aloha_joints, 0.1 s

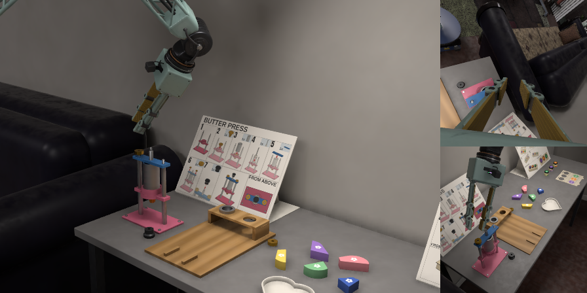R joints 4 48 84 39 65 4, 881 141 1105, -12 58 -81, 53 72 44, 40. Torso joints 223. Camera -228 -1145 1539, 72 62 -29, 66 -75 1
[0.062, 0.833, 1.463, 0.681, 1.141, 0.074, 0.23, 0.223]

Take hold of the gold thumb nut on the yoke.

[0.015, 0.796, 1.479, 0.571, 1.065, -0.062, 0.23, 0.223]
